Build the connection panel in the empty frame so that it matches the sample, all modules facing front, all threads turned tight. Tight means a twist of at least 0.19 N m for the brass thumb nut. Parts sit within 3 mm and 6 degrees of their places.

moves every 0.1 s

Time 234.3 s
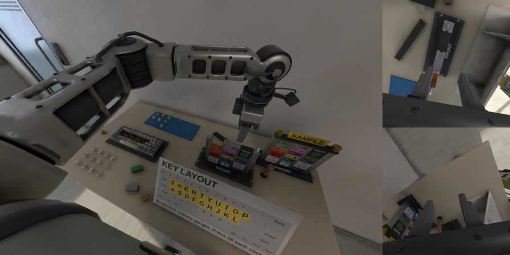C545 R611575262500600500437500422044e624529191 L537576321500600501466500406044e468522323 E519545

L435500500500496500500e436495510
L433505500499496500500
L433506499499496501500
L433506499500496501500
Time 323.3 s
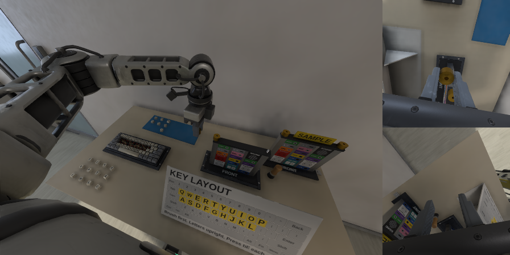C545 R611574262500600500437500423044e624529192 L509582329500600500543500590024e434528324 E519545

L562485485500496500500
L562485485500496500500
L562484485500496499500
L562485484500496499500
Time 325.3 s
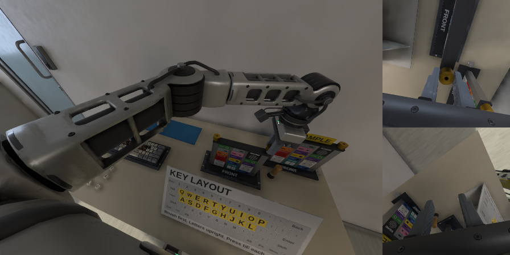C545 R611574262500600500437500423044e624529192 L567589315500600500530501595024e495530309 E519545

L499509500
L500507500
L500504500
hold
hold
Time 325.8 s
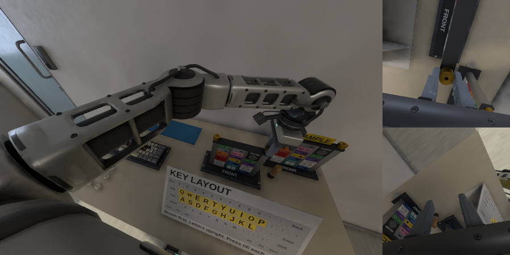C545 R611574262500600500437500422044e624529192 L567591315500600500530500595024e495532309 E519545

L500503500500523500500
L500503500500547500500
L500503500500557500500
L499503500500557500500
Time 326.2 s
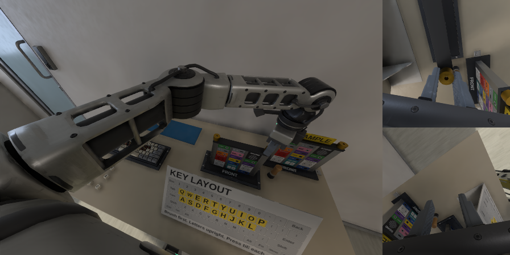C545 R611574262500600500437500422044e624529192 L567591315500600500568500574024e495531310 E519545

L499503500500557500500
L499503500500558500500
L499503500500558500500
L499503500500558500500
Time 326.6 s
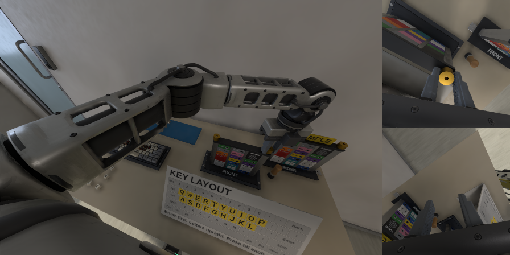C545 R611574262500600500437500422044e624529192 L566591315500600500599500488024e495531310 E519545

L499503500500557500500
L499503501500557500500
L499503501500558500500
L499503501500558501500
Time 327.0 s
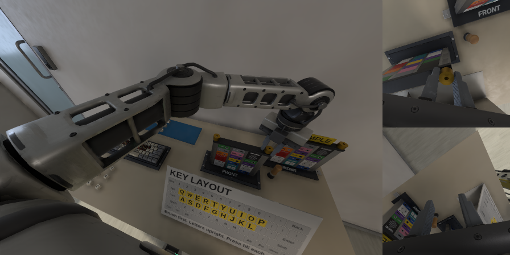C545 R611574262500600500437500422044e624529192 L566591315500600500566500425024e494531310 E519545

L499503501500557501500
L499503501500557500500
L500503501500558500500
L500503501500558500500
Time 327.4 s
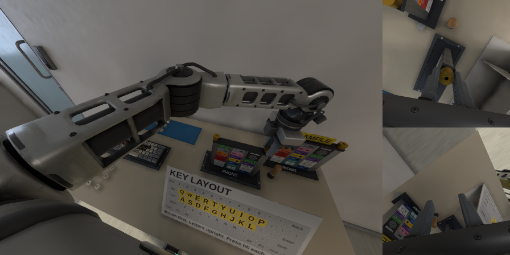C545 R611574262500600500437500422044e624529192 L566591315500600500477500403024e494531310 E519545

L500503501500558500500
L500503501500557500500
L500503501500557500500
L501503501500557500500
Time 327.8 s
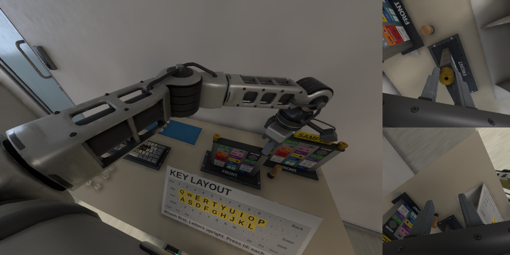C545 R611574262500600500437500422044e624529192 L566591316500600500412500452024e494531310 E519545

L501503501500558500500
L501503501500558500500
L501503501500558500500
L501503500501557500500
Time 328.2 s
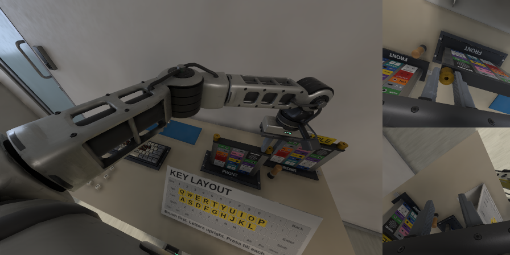C545 R611574262500600500437500422044e624529192 L567591316500600499406500534024e495531310 E519545

L501503500500557500500
L501503500500554500500
L501503500500534500500
L500503500500513500500
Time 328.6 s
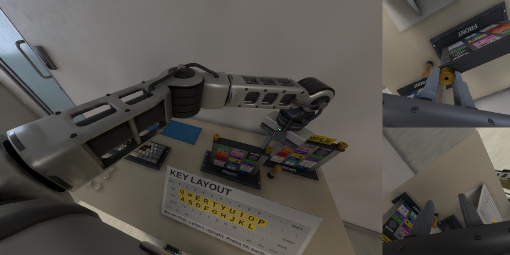C545 R611574262500600500437500422044e624529192 L567591316500600500450500586024e495531310 E519545

hold
hold
L500503501500477500510
L500503501500453500508
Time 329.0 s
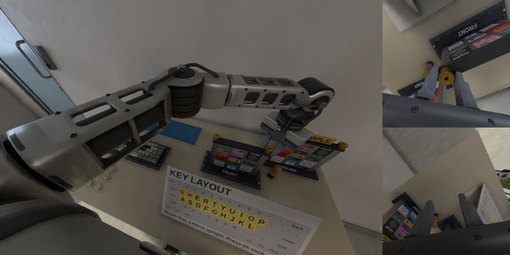C545 R611574262500600500437500422044e624529192 L567591316500600500441500581034e495531310 E519545

L500501500500444500500
L499499499500443500500
L499499499500443500500
L499499500500443500500
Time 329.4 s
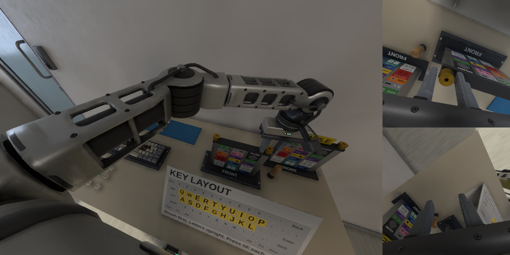C545 R611574262500600500437500423044e624529192 L566591315500600500400500510032e495531310 E519545

L500500500500443500500
L500500500500442500500
L500500500500442500500
L500499500500443500500
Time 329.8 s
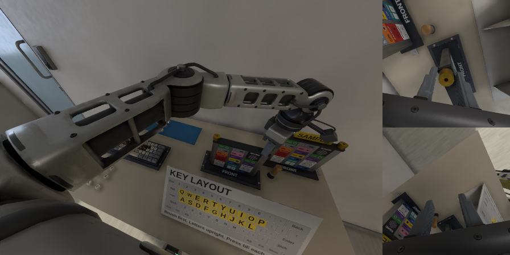C545 R611574262500600500437500422044e624529192 L566591315500600500420500440032e495531310 E519545

L500499500501443500500
L500500500501443500500
L500500500500443500500
L500500500500443500500
